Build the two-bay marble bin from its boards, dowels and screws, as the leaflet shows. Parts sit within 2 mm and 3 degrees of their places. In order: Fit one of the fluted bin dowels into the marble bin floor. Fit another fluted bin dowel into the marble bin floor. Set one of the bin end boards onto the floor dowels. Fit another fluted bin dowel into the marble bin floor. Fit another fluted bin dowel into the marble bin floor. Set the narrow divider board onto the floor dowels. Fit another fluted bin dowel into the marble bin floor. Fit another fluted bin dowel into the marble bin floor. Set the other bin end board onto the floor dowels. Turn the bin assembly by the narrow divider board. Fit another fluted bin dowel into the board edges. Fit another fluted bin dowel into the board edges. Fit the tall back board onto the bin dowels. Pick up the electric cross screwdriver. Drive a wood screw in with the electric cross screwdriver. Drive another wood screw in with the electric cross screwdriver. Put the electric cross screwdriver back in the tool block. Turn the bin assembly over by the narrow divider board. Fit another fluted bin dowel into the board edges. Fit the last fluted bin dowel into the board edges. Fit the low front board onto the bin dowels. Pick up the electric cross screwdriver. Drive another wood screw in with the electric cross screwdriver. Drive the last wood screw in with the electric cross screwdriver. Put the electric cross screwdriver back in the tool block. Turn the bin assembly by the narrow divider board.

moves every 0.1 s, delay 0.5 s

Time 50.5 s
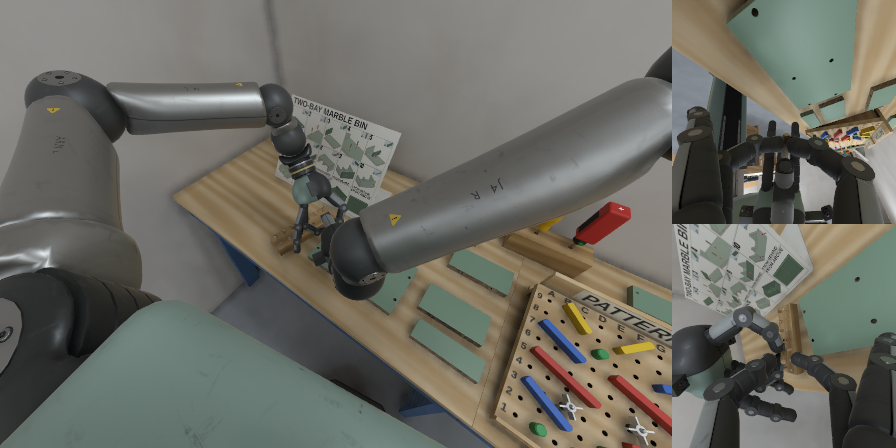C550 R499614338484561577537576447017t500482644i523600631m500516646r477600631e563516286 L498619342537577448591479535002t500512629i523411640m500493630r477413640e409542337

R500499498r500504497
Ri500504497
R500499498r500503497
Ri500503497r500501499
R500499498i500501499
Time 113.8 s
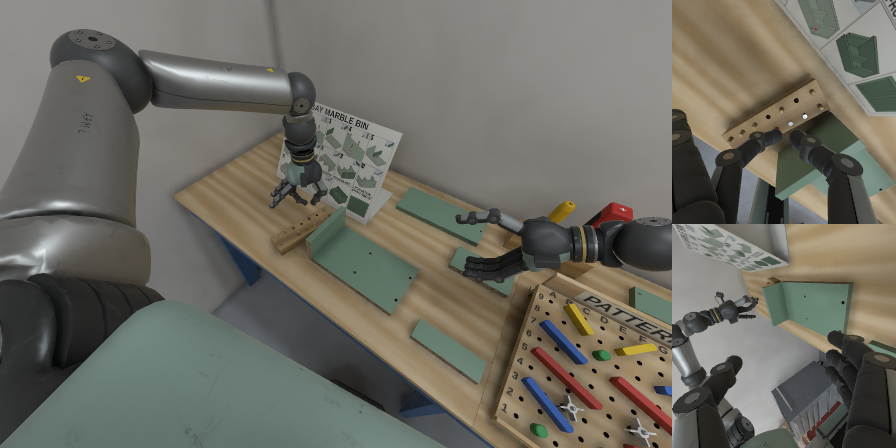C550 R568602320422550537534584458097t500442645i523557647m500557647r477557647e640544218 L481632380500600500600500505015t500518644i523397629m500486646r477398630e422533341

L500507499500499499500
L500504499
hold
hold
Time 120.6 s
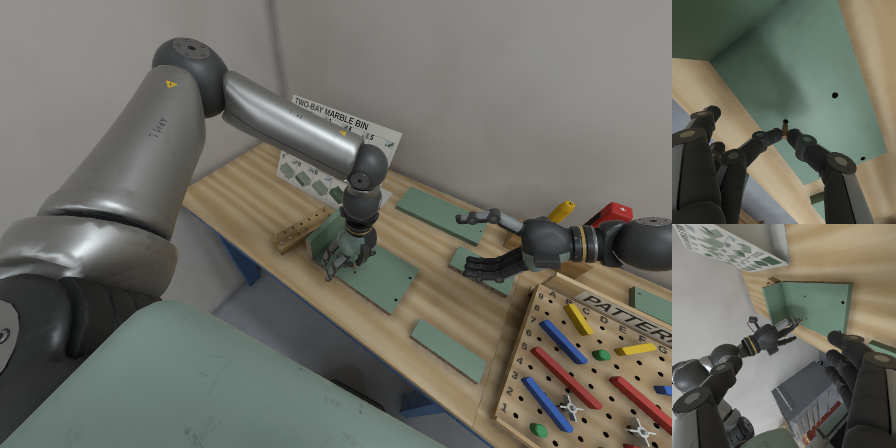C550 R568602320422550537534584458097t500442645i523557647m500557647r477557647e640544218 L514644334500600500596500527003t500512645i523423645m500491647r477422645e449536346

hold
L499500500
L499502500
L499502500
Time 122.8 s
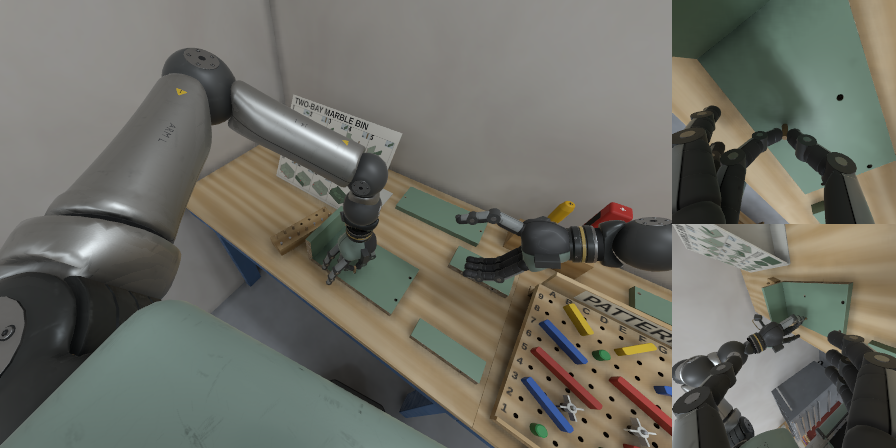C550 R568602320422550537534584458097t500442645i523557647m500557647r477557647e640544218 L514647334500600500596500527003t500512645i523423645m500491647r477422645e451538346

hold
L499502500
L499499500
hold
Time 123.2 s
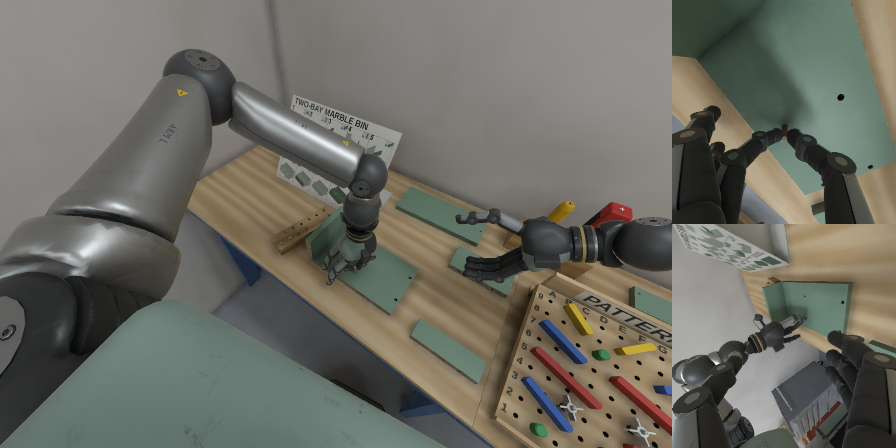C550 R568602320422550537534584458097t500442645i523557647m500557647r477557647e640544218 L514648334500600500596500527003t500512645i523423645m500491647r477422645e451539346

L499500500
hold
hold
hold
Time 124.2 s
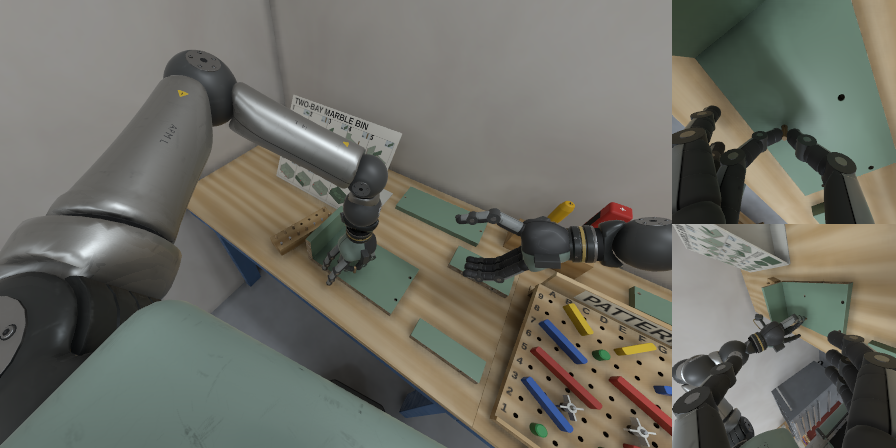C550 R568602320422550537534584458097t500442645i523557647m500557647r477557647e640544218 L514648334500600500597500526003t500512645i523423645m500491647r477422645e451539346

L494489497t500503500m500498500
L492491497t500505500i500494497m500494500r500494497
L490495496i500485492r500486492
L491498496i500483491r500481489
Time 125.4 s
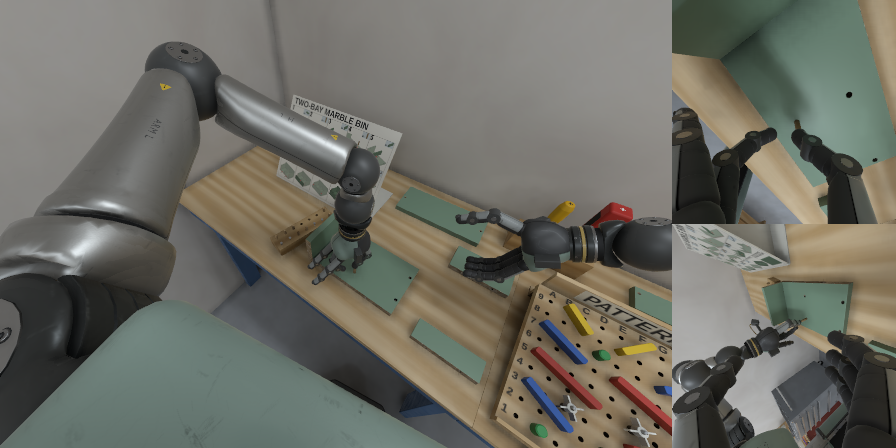C550 R568602320422550537534584458097t500442645i523557647m500557647r477557647e640544218 L510644333500600500596500527016t500518645i523402634m500484647r477402634e446537346

L498509499i500493494
L497510499
L496511498t500503502i500496496
L496512498t500504502
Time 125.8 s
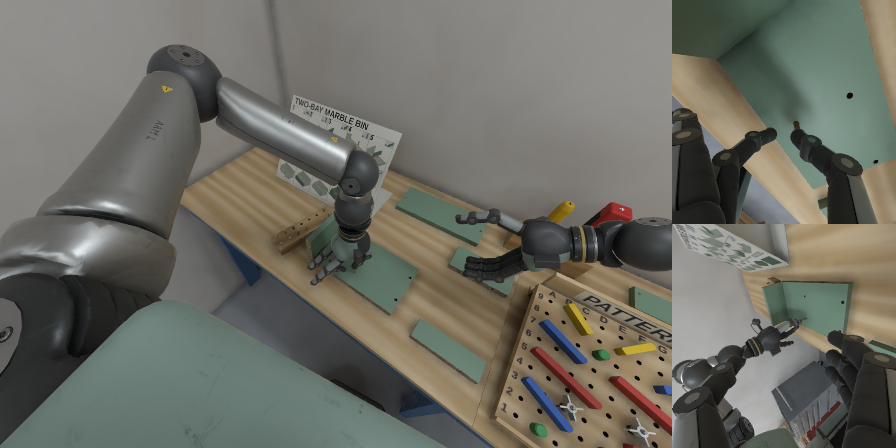C550 R568602320422550537534584458097t500442645i523557647m500557647r477557647e640544219 L510645333500600501596499527015t500516644i523402633m500484647r477399630e446538346

Lt500505503
hold
Lt500507504
Lt500508504
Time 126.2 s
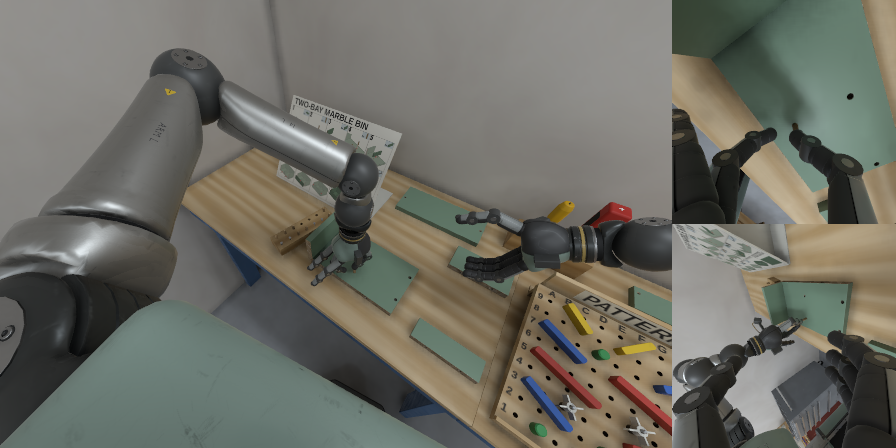C550 R568602320422550537534584458097t500442645i523557647m500557647r477557647e640544219 L511647333501600501596499527014t500515643i523397629m500484647r477398629e446539347

L495508498t500510505m500498500
L495495498t500511505
L495480500499499502500t500511505
L496462509499494501500t500505502
L493452518500489500500t500498499e482473493
L488458531500485500500t500495498e481476492
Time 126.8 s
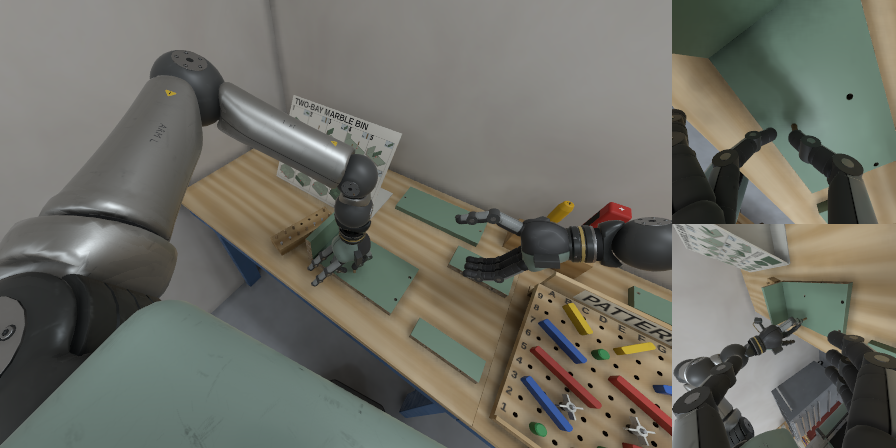C550 R568602320422550537534584458097t500442645i523557647m500557647r477557647e640544219 L511647333502600501596498527013t500515643i523398629m500484647r477398629e446539347

L484470542500483500500
L482482551500480500500
L481492554499479500500
L482498555500480500500t500499499
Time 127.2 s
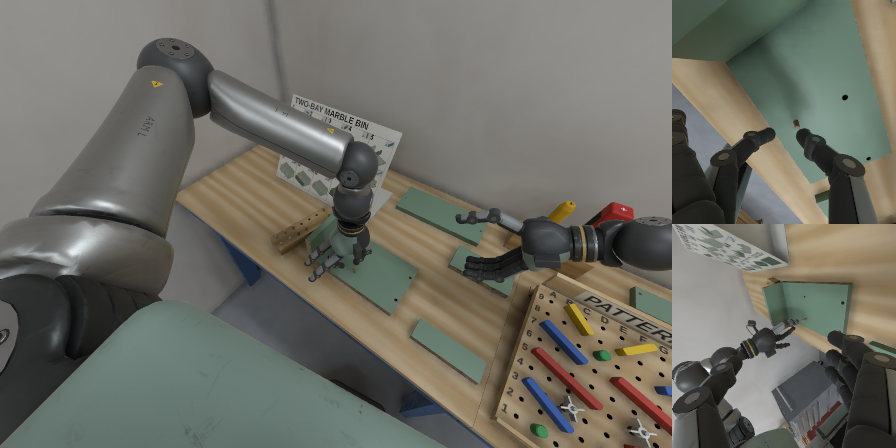C550 R568602320422550537534584458097t500442645i523557647m500557647r477557647e640544218 L509636335500600500595500532024t500524647i523398629m500482647r477398629e440531344

L481502555500480501500
L481508553500481500500
L482515551501482500500
L486524541501485500500
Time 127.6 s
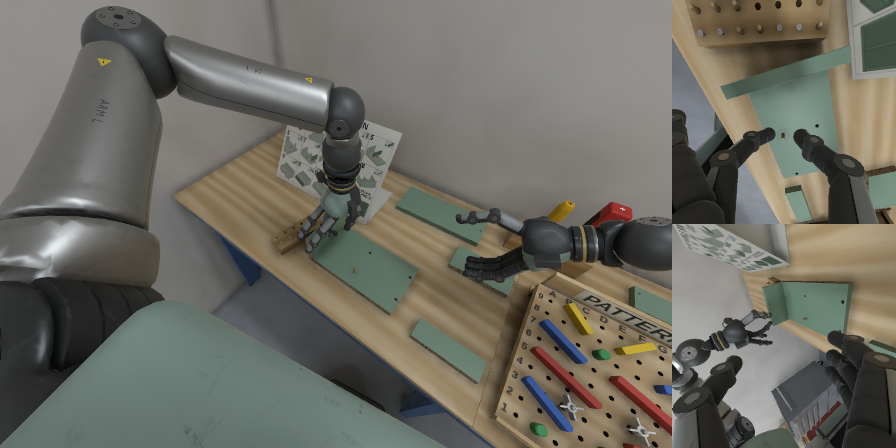C550 R568601320422550537534584458097t500442645i523557647m500557647r477557647e640544218 L503624355500600500582500557020t500520646i523398629m500482647r477398629e433528342

L490530528501489500500
L494527514501494500500
L498519504501497500500e509510503
L500509499e505502501
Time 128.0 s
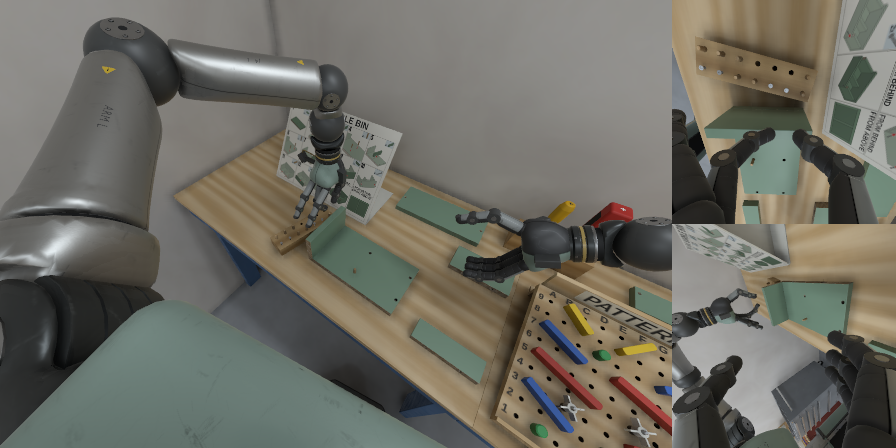C550 R568602320422550537534584458097t500442645i523557647m500557647r477557647e640544218 L496626376500600499565501576019t500519645i523398629m500482647r477398629e433530343

Le505501501
L500500499
hold
hold
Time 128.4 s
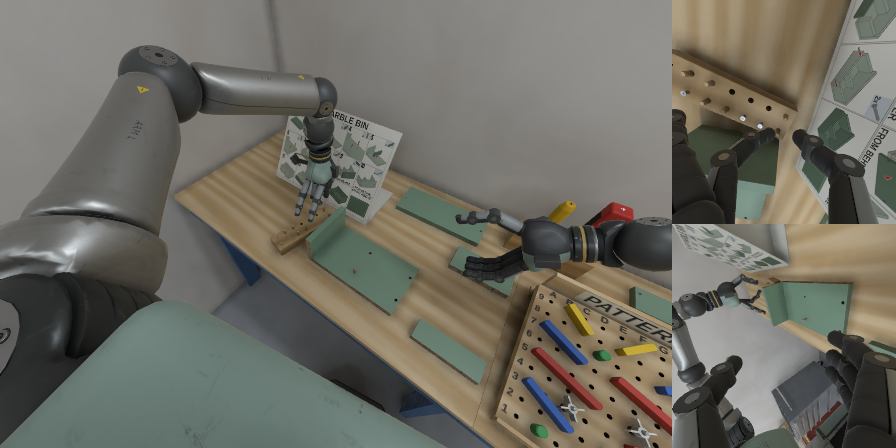C550 R568602320422550537534584458097t500442645i523557647m500557647r477557647e640544218 L491638389500600499551501586019t500519645i523398629m500482647r477398629e438538345

L499499499
L499501498
L499506498
L499510498
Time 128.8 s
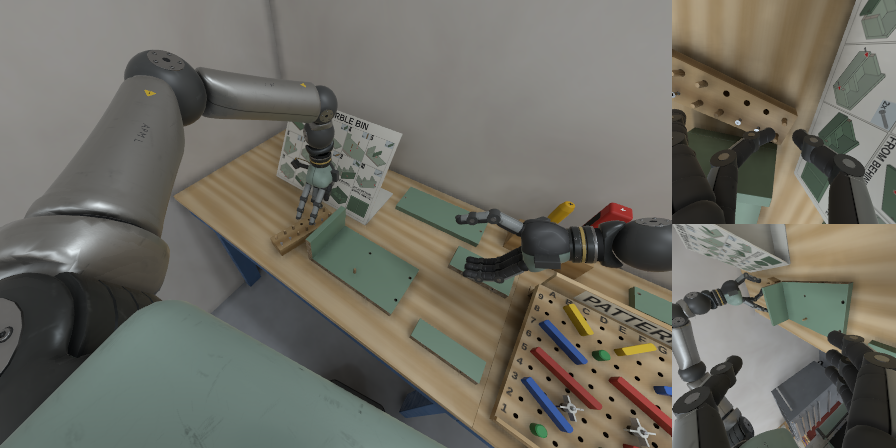C550 R568602320422550537534584458097t500442645i523557647m500557647r477557647e640544218 L492640390500600499550500587019t500519645i523398629m500482647r477398629e438539346

L499512498501500501500
L499511498
L500509498
L500507499
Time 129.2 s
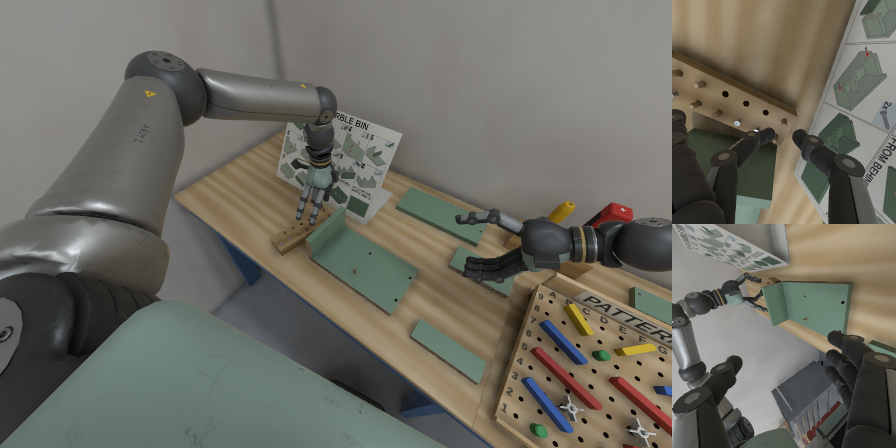C550 R568602320422550537534584458097t500442645i523557647m500557647r477557647e640544218 L492641389500600499550500586019t500519645i523398629m500482647r477398629e438539346

L500504499
L499502499
hold
hold
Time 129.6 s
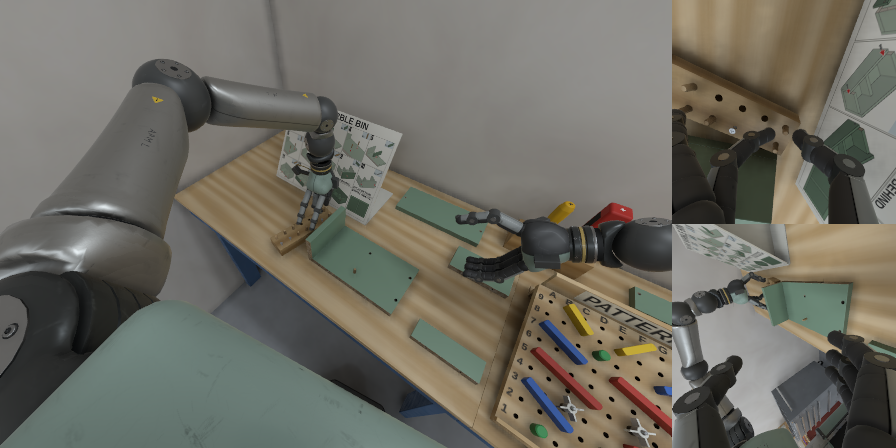C550 R568602320422550537534584458097t500442645i523557647m500557647r477557647e640544218 L491646389499600500550500587019t500519645i523398629m500482647r477398629e439541346

hold
L500499500500501500500t500498500m500503500
Lt500495500m500505500
Lm500505500
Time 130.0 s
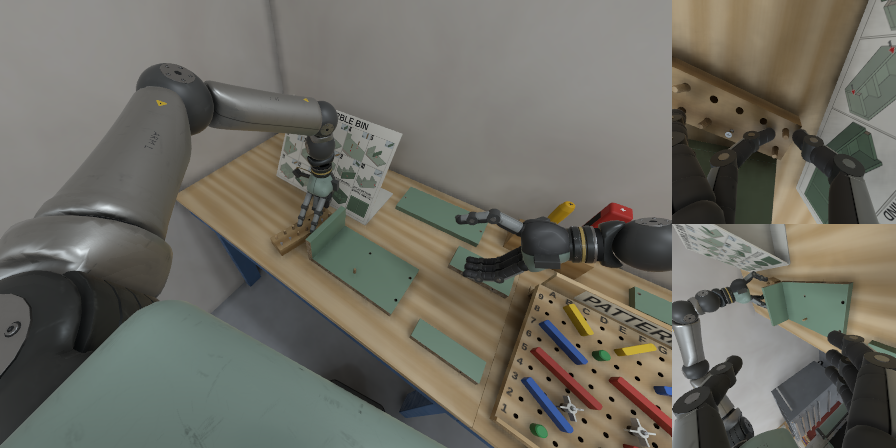C550 R568602320422550537534584458097t500442645i523557647m500557647r477557647e640544218 L492648389499600500550500586019t500519645i523398629m500482647r477398629e439543346

Lt500495500m500506500
L499499498500499500500t500501500m500506500
Lt500502500m500506500
Lm500506500
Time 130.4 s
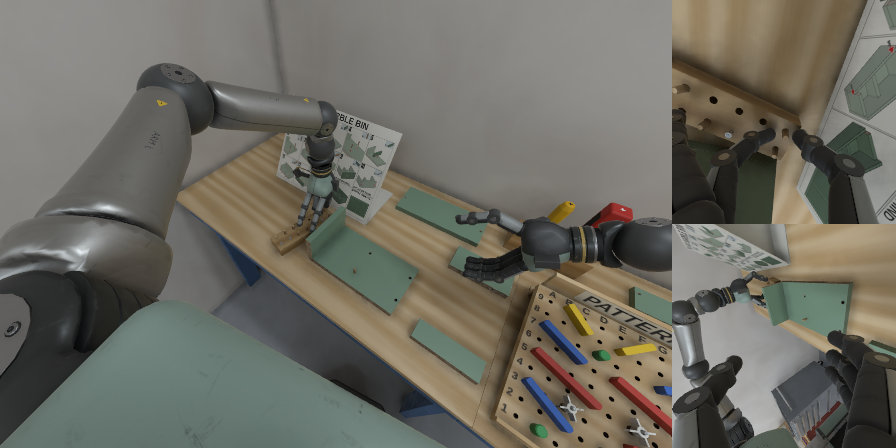C550 R568602320422550537534584458097t500442645i523557647m500557647r477557647e640544218 L492648389499600500551500586016t500518645i523398629m500484647r477398629e439543346

Lt500498499m500502499
Lt500494498i500502502m500506497r500502502
Lt500491497i500505504m500509495r500506505
Li500506505
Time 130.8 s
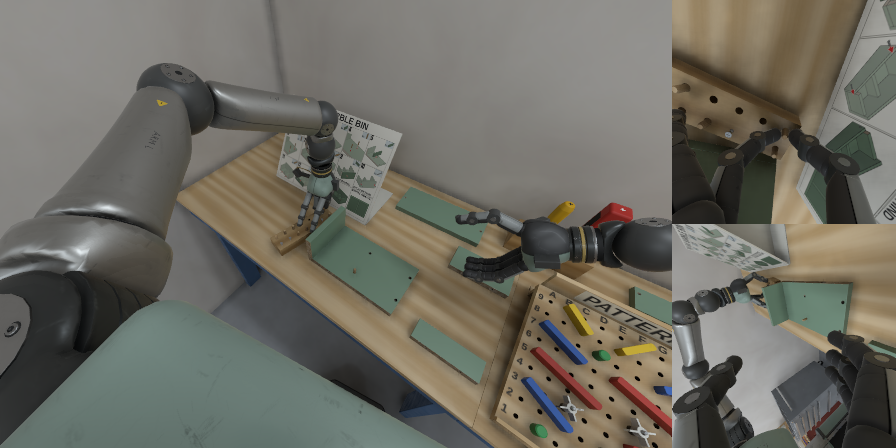C550 R568602320422550537534584458097t500442645i523557647m500557647r477557647e640544218 L492648389499600500550500586008t500516645i523398629m500491647r477398629e439543346

Lt500494498i500506505r500506505
Li500506505r500506505
Li500507505r500507505
L499497499i500507504r500507505
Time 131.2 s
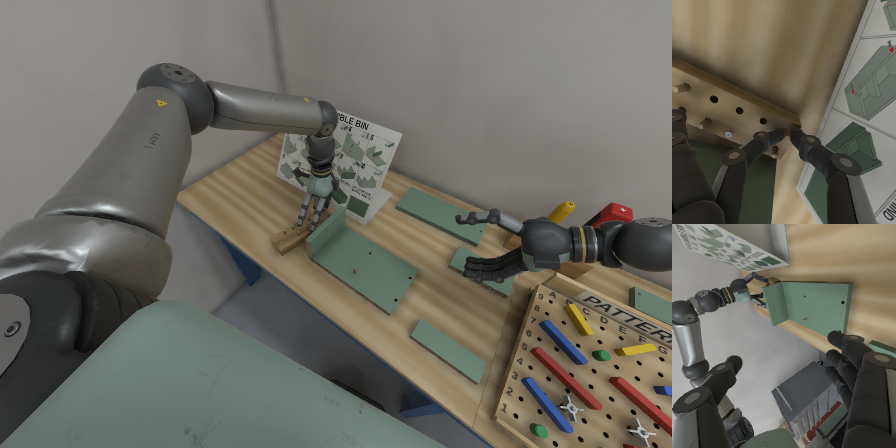C550 R568602320422550537534584458097t500442645i523557647m500557647r477557647e640544218 L492648389499600500550500586004t500515644i523399630m500493646r477399631e439543346

L499491499i500507504r500507504
L499485499i500507504r500507504
L500481499i500507504r500507504
L500479499i500506503r500507504
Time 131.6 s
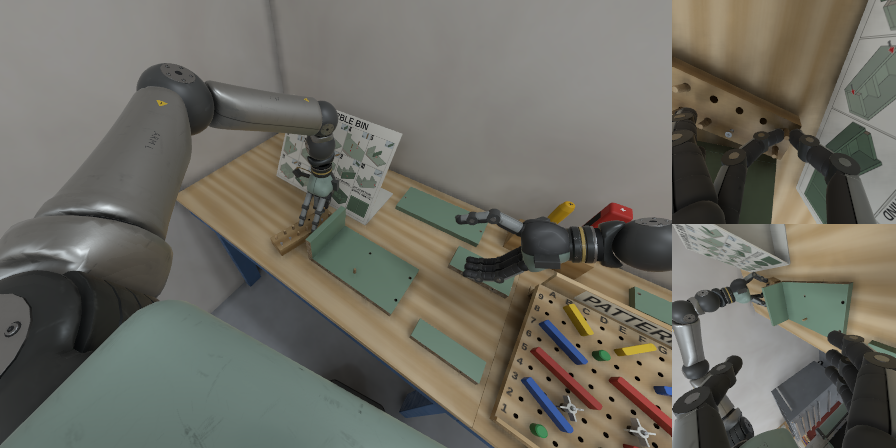C550 R568602320422550537534584458097t500442645i523557647m500557647r477557647e640544218 L492648389499600500550500586004t500514644i523406636m500493646r477406636e439543346

L500473499500499500500i500506503r500507503
L502466496500497500500i500505503
L506458491500495500500
L512455484500493500500e503476495
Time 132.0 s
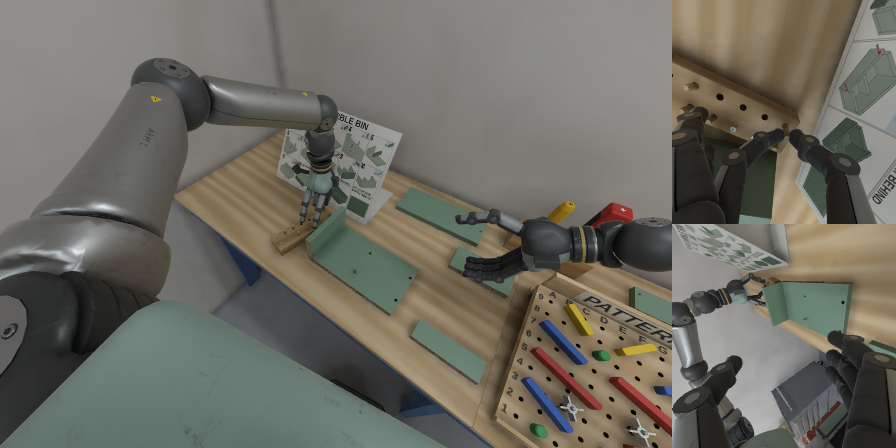C550 R568602320422550537534584458097t500442645i523557647m500557647r477557647e640544218 L492642389499600500550500586004t500514644i523415641m500493646r477415641e438540346

L522464474500492500500e509473494
L529479465500491500500e514480496
L533496462499490500500e518490499
L534509462499490500500e523497501
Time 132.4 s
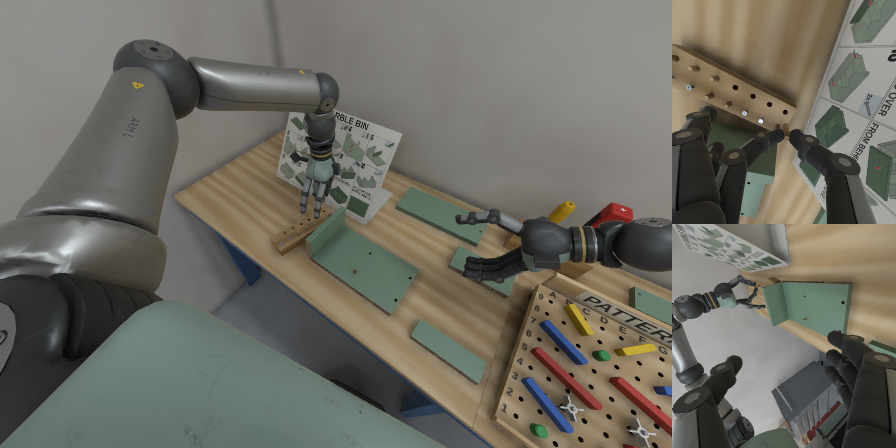C550 R568602320422550537534584458097t500442645i523557647m500557647r477557647e640544218 L492631388500600500548500588004t500514644i523420644m500493646r477421644e437536345

L533517462499490500500e524505503
L532521462500491500500
L531523463500491500500
L529525466500492500500
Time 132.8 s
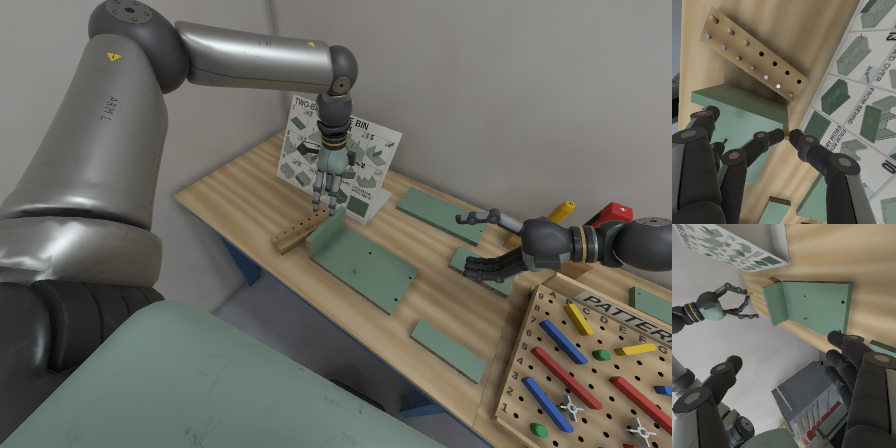C550 R568602320422550537534584458097t500442645i523557647m500557647r477557647e640544218 L505618375500600501534499594004t500514644i523422645m500493646r477422644e440524342

L524528473500494499500
L517529480500496499500
L508523489
L502516496500499499500
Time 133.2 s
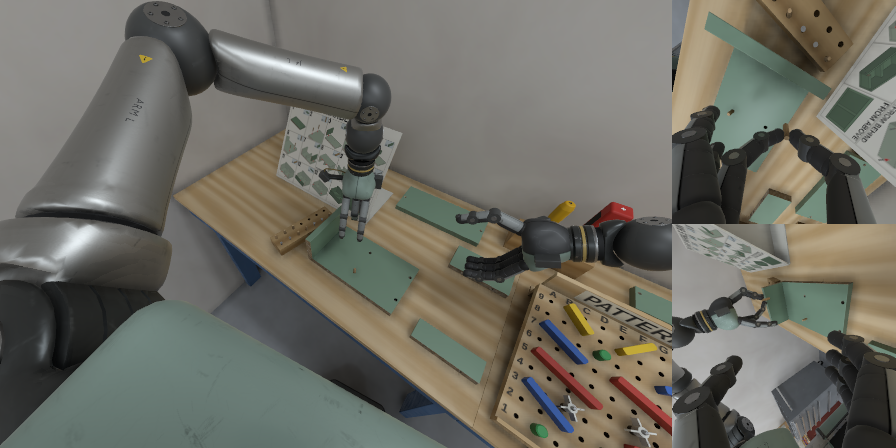C550 R568601320422550537534584458097t500442645i523557647m500557647r477557647e640544218 L519627358500600500521500598004t500514644i523422645m500493646r477422644e451528344

hold
L498502500
L498499500500500500500
hold
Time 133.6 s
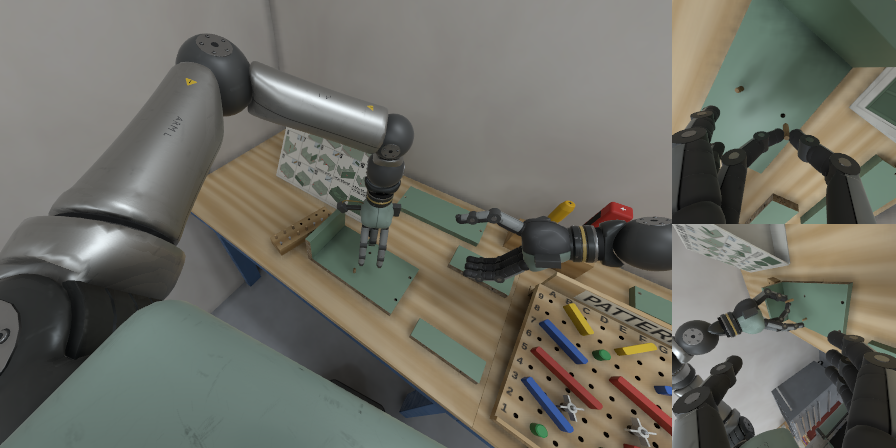C550 R568601320422550537534584458097t500442645i523557647m500557647r477557647e639544218 L527639349500600500514500599004t500514644i523422645m500493646r477422644e459535345

L499500499
L499504499
L498508498
L497509498
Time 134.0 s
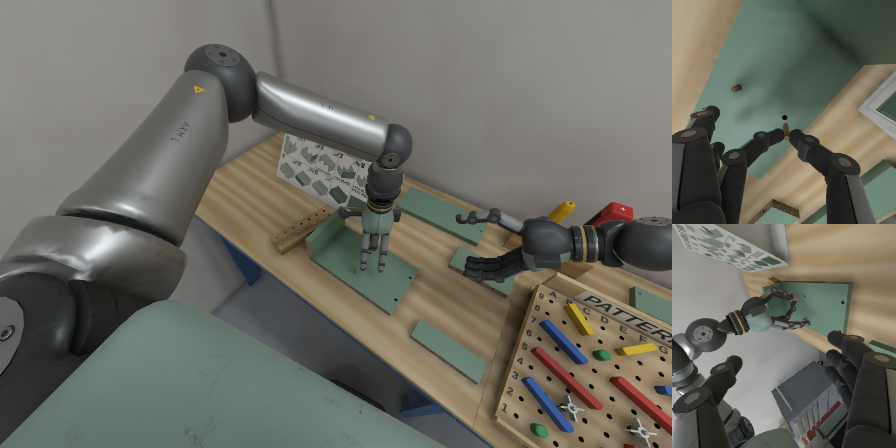C550 R568601320422550537534584458097t500442645i523557647m500557647r477557647e640544218 L527641349500600500514500599004t500514644i523422645m500493646r477422644e459537345

L498507499e504502500
L499505499
L499503499
hold
hold
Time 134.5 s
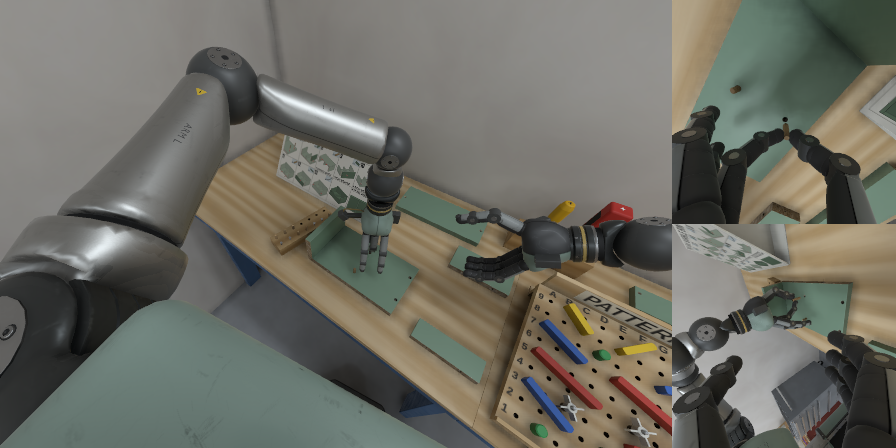C550 R568601320422550537534584458097t500442645i523557647m500557647r477557647e640544218 L527643348500600500514500599004t500514644i523422645m500493646r477422644e459539345

hold
L499500500
L499501500
L499502500
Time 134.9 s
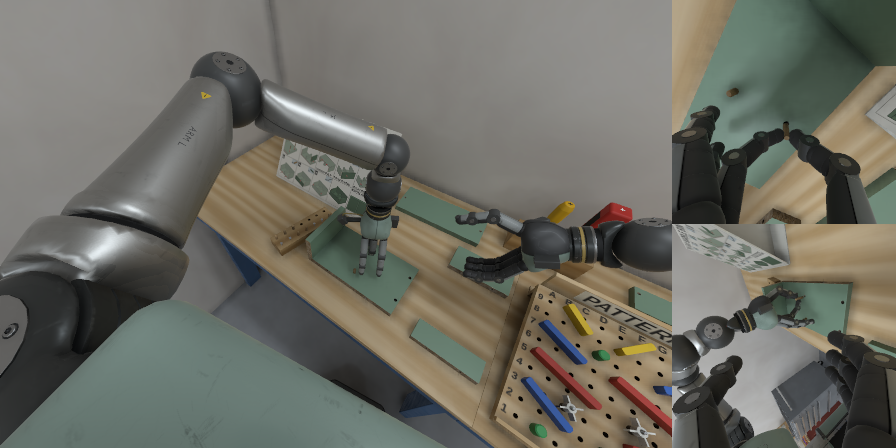C550 R568602320422550537534584458097t500442645i523557647m500557647r477557647e640544218 L526646348500600500514500599004t500514644i523422645m500493646r477422644e460539345

L499502500
L499502499
L499501499
L499501499
L499502500
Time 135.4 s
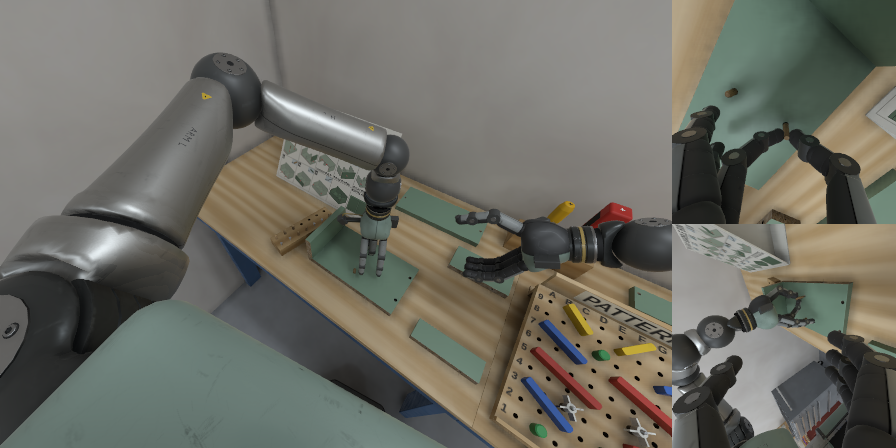C550 R568602320422550537534584458097t500442645i523557647m500557647r477557647e640544218 L526647349500600500514500599004t500514644i523422645m500493646r477422644e460540345

L499502500
L498502500
hold
Lt500494498i500501500m500508497r500501501
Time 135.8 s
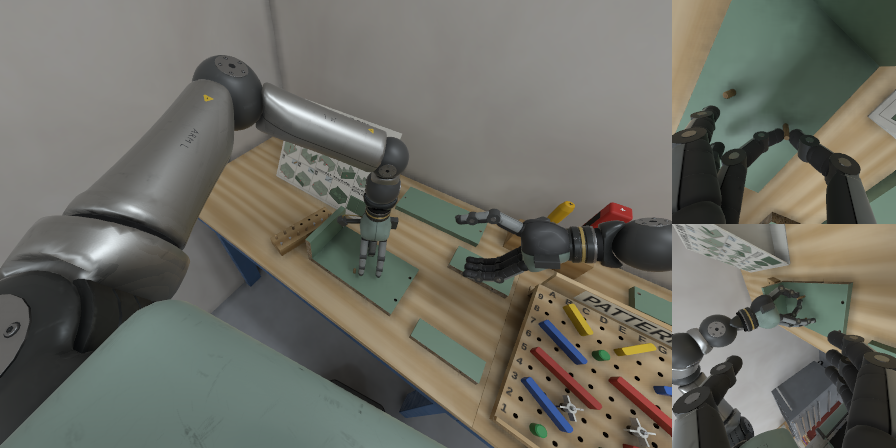C550 R568602320422550537534584458097t500442645i523557647m500557647r477557647e640544218 L526648349500600500514500599004t500514644i523422645m500493646r477422644e460540345

L499499500
hold
hold
hold
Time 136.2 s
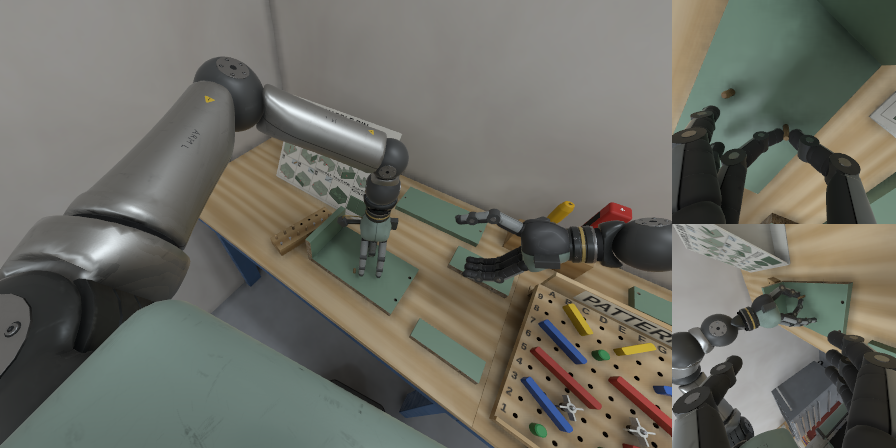C550 R568602320422550537534584458097t500442645i523557647m500557647r477557647e640544218 L527648349500600500514500599004t500514644i523422645m500493646r477422644e460541346

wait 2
L498500500t500497499m500505498
L498500500500501500500t500499500m500501500
Lt500501500m500499500
L498500499500499500500
L499495498t500502500m500499500
L499490497
L499489495t500504500m500496500
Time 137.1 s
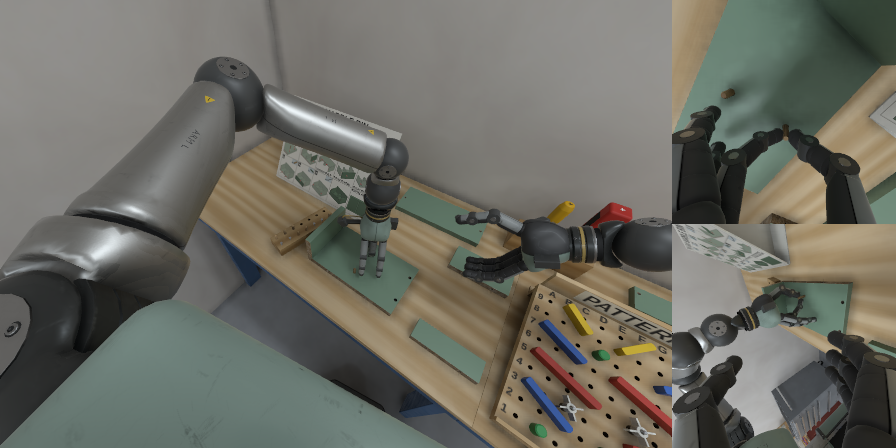C550 R568602320422550537534584458097t500442645i523557647m500557647r477557647e640544218 L527648349500600500514500599004t500514644i523423645m500492647r477423645e460541346

L498491492i500493497m500495500r500493496
L498494490i500484491m500494500r500486492
L498497491t500501500i500483491r500483490
L498500494t500499500i500484490r500487492
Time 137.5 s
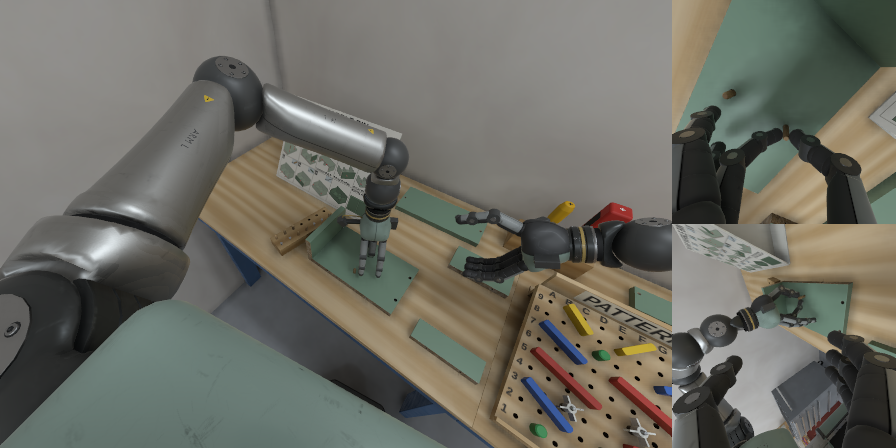C550 R568602320422550537534584458097t500442645i523557647m500557647r477557647e640544218 L526647348500600500513500599007t500516645i523423645m500491647r477423645e460540345

L499501497i500489491r500489493
L499502498i500493494r500491493
L499503499
L499505499r500496497
